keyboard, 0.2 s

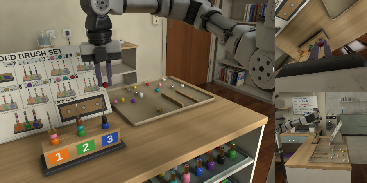R -106 225 611, 1 100 3, 99 -1 12, 18. Base. Camera 426, -1 39 92, 100 3 0

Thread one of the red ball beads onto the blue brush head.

> a4 r3 s27 x5
